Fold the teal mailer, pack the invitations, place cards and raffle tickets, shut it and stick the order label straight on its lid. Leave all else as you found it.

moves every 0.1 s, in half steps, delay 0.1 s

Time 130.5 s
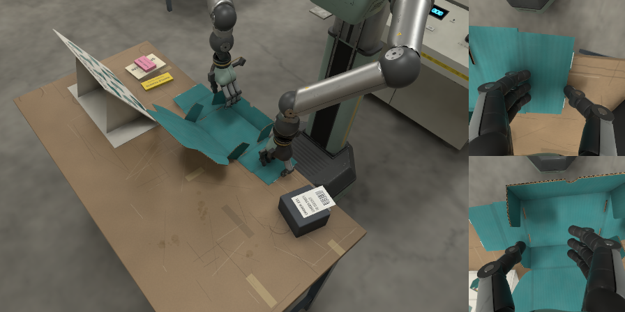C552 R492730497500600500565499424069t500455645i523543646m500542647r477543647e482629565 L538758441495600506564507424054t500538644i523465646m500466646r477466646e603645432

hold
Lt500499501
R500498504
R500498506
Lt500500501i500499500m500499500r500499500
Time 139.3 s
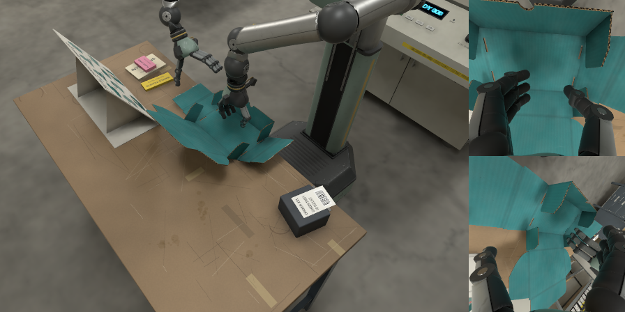C552 R468725518538579452586451488126t500409635i523590636m500590636r477590637e472637617 L503737479500600501567501426055t500537645i523464646m500464646r477464646e567630457

R492500496467472488500 L496548508
R494502494467470486500 L496550508
R494506492467472488500t500498498m500503498 L498548508
R493510488469472488500 L496544508
R495520486469472488500 L498538504
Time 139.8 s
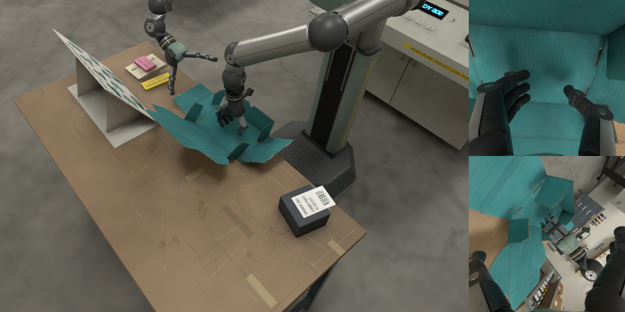C552 R465726517563554444577444531126t500398625i523601630m500601629r477602629e472644610 L501752481499600502567502425055t500537645i523464646m500464646r477464646e563639461

R497532484473478490500 L500532502
R503546482484486493500 L502524502
R507552480 L504516502
R507554480498500500500 L504514500
R505548482 L504518500500500500500
